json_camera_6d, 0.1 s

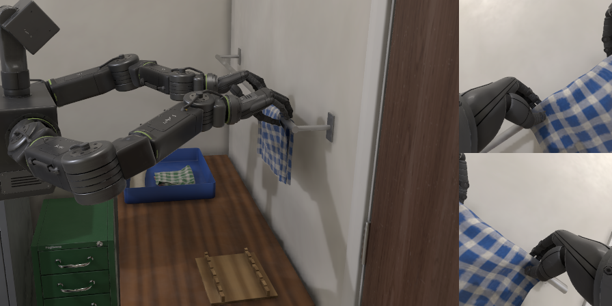R 118 -83 1258, 74 49 47, 60 -79 -13, 15, tips 13 24 105, 19 52 107, 3 52 107, -11 51 103, -23 45 92. L 79 -144 1426, 80 57 20, -60 79 15, 13, tips 13 -26 104, 18 -51 107, 3 -52 107, -11 -51 103, -23 -44 92. Base. Camera 781, 2 -94 -33
{"right": {"position": [0.118, -0.083, 1.258], "rotation": [-0.301, -0.381, 0.874, 0.603, -0.786, -0.135], "gripper": 0.015, "thumb": [0.013, 0.024, 0.105], "index": [0.019, 0.052, 0.107], "middle": [0.003, 0.052, 0.107], "ring": [-0.011, 0.051, 0.103], "little": [-0.023, 0.045, 0.092]}, "left": {"position": [0.079, -0.144, 1.426], "rotation": [0.072, 0.236, -0.969, -0.601, 0.786, 0.147], "gripper": 0.013, "thumb": [0.013, -0.026, 0.104], "index": [0.018, -0.051, 0.107], "middle": [0.003, -0.052, 0.107], "ring": [-0.011, -0.051, 0.103], "little": [-0.023, -0.044, 0.092]}, "base": [0.000, 0.000, 0.000]}

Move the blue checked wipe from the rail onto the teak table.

{"right": {"position": [0.112, -0.086, 1.257], "rotation": [-0.300, -0.384, 0.873, 0.605, -0.784, -0.137], "gripper": 0.000, "thumb": [0.014, 0.036, 0.102], "index": [0.018, 0.042, 0.104], "middle": [0.003, 0.046, 0.104], "ring": [-0.011, 0.047, 0.102], "little": [-0.023, 0.044, 0.092]}, "left": {"position": [0.074, -0.145, 1.424], "rotation": [0.073, 0.232, -0.970, -0.602, 0.786, 0.143], "gripper": 0.000, "thumb": [0.013, -0.037, 0.102], "index": [0.017, -0.041, 0.104], "middle": [0.003, -0.046, 0.104], "ring": [-0.010, -0.049, 0.102], "little": [-0.023, -0.045, 0.092]}, "base": [0.000, 0.000, 0.000]}
